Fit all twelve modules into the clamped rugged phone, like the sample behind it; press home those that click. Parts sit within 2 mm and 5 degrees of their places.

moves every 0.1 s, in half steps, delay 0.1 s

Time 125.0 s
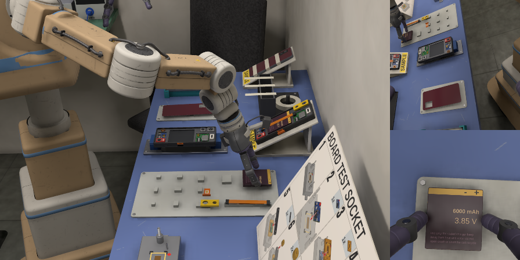C531 R527689519536593499495500400057t500462646i500536646e465601487 L442622636517567428407535510126t500575646i500426647e398599722

Rt500505500i500495500
Rt500505500i500495500
Rt500505500i500495500
Rt500505500i500495500
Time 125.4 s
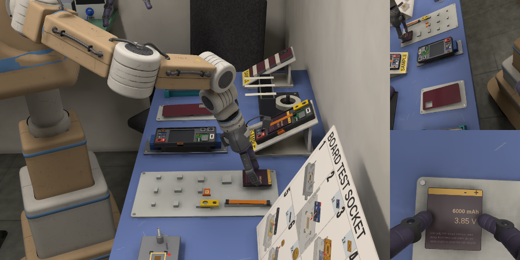C531 R527689519536593499495500400048t500468646i500532647e465601487 L442622636517567428407535510126t500575646i500426647e398599722

Rt500502500i500499500
Rt500504499i500495499
Rt500507498i500489498
Rt500510497i500485496
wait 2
R498496500
R498490500
R496480501
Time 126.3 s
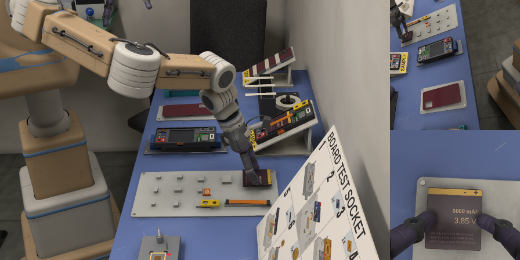C531 R527689519535594498495500400044t500470646i500531647e465601487 L442622636517567427407535510126t500575646i500426647e398599722

R489468508
R479460518
R465460531
R453466542
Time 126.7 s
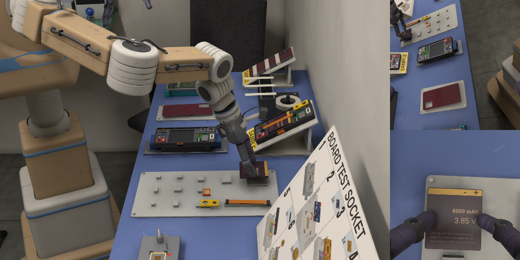C531 R525683521536593499495500400044t500470646i500531647e464599486 L442622636517567428407535510126t500575646i500426647e398599722

R440472555
R433478562
R426482570e525496534
R421486575e536484550
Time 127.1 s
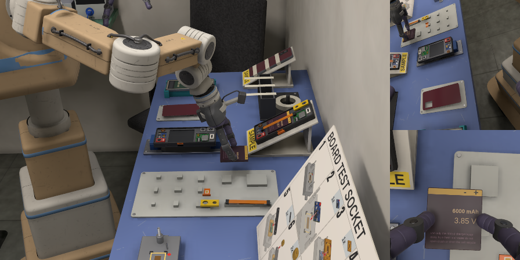C531 R512678533536593499495500400044t500470646i500531647e465598487 L442622636517567427407535510126t500575646i500426647e398599722

R419490575e545474560
R421494573e548470576
R424498568e547470591
R427500565e541470606
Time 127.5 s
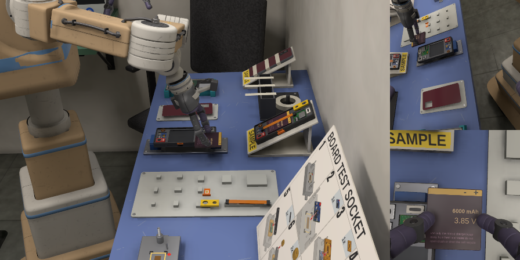C531 R496677548536593499495501400044t500470646i500531647e473594498 L442622636517567427407535510126t500575646i500426647e398599722

R434504558e534470608
R443506550e522476602
R453508540e512480589
R462510532e507486574
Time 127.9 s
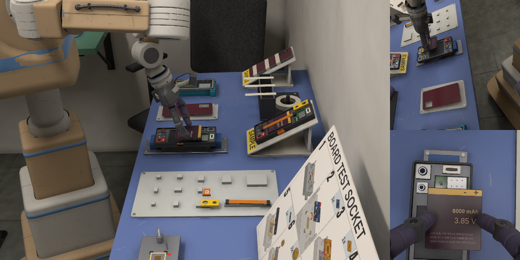C531 R484678560536593499495500400044t500470646i500531647e481588520 L442622637517567427407535510126t500575646i500426647e398599722

R474512522e502494551
R484512511e500500529
hold
hold
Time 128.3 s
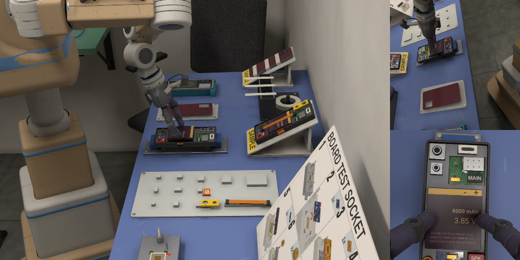C531 R479681564536593498495500400044t500470646i500531647e482586532 L442622637517567427407535510126t500575646i500426647e398598722

hold
hold
hold
R497498496
hold
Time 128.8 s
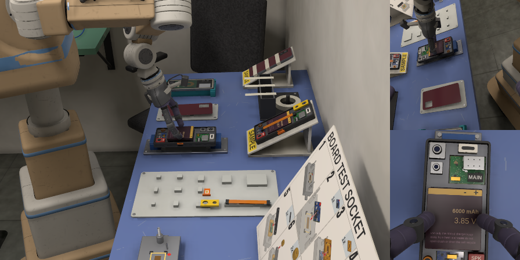C531 R479681564536593499495500400044t500470646i500531647e482586533 L442622637517567427407535510126t500575646i500426647e398598722

hold
hold
R500498498497502496500
R504500497495502495500e499494527
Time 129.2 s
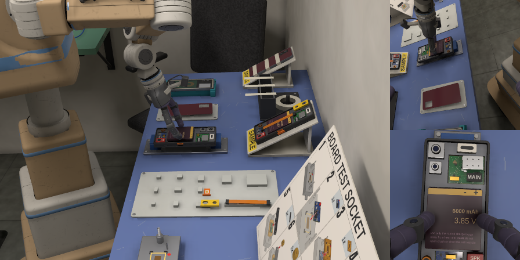C531 R479681564536593499495500400044t500470646i500531647e482586532 L442622637517567427407535510126t500575646i500426647e398598722

R502500498495500497500e499486525
R498500500e501490514
R496500501e502494508
R494500501
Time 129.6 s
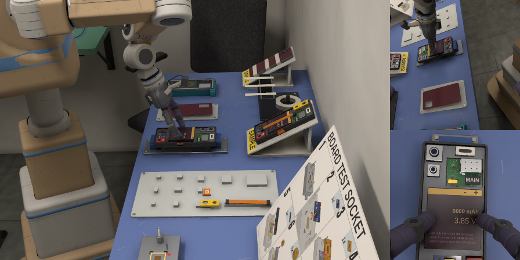C531 R480682564538592496495498400044t500470646i500531647e481584537 L442622637517567427407535510126t500575646i500426647e398599722

R496498501502500502500
R498500500505500503500
R500500498505500505500
R500500498505500503500
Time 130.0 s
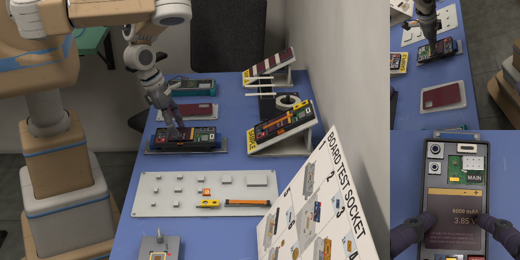C531 R480683564537593497495499400044t500470646i500531647e481584536 L442622637517567427407535510126t500575646i500426647e398599722

R500498498
hold
hold
Rt500509498
Rt500506499i500490498
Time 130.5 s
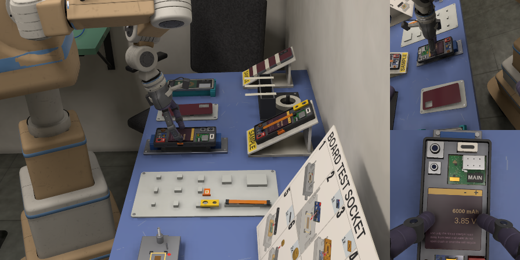C531 R480683564535594499495501400044t500470646i500531647e482584533 L442622637517567427407535510126t500575646i500426647e398599722

Rt500499499i500498499
Rt500495500i500503500
Rt500494500i500504500
hold
Rt500498500
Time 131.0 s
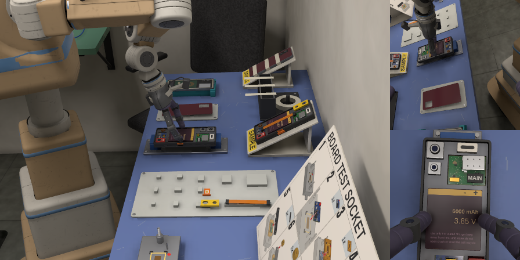C531 R480683564535594499495501400051t500466646i500533647e482584533 L442622637517567427407535510126t500575646i500426647e398599722

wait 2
R498490498t500498500
R498482498
R498480498t500499500
R496482499500500502500
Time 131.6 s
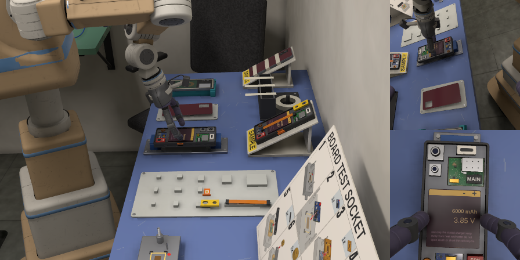C531 R480681564535594499495501400054t500464646i500535647e482583533 L442622637517567427407535510126t500575646i500426647e398599722

Rt500501500
R498494498
hold
hold
hold
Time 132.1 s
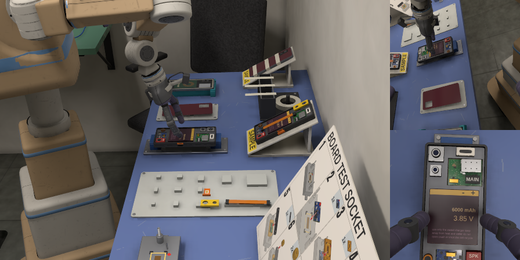C531 R480679564534594499495501400054t500465646i500535647e482581532 L442622637517567427407535510126t500575646i500426647e398599722

Rt500494502i500506501
Rt500481504i500518503
Rt500473502i500531501
Rt500470499i500533499
Rt500478497i500523497
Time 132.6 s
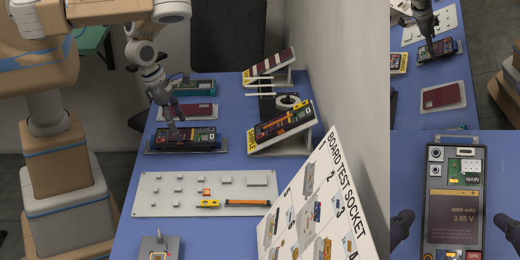C531 R480679564534594499495501400098t500443649i500557650e482581532 L442622637517567427407535510126t500575646i500426647e398599722

hold
hold
Rt500499499
Rt500505500i500495500
